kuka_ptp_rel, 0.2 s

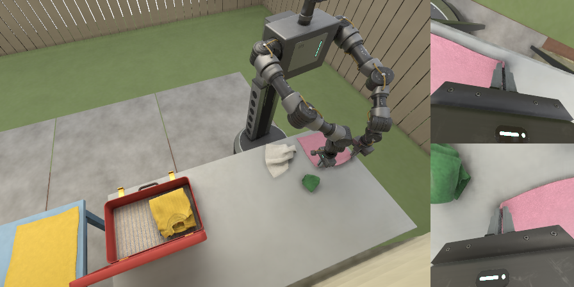R joints 76 6 -108 59 -67 -2 71, 580 -109 26, 0 0 -100, -96 28 0, 5. L joints 78 0 -116 43 -62 10 48, 619 119 25, 0 0 -100, 100 -1 0, 4. Torso joints 800. Base. Camera 855 -908 1146, -52 24 -82, 46 89 -3

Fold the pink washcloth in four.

R: PTP_REL {A1 1.21, A2 1.57, A3 1.12, A4 5.75, A5 -1.28, A6 -2.84, A7 3.10}
R: GRIP(7.1)
L: PTP_REL {A1 1.74, A2 3.27, A3 2.33, A4 8.22, A5 -0.74, A6 -4.46, A7 2.99}
L: GRIP(1.6)
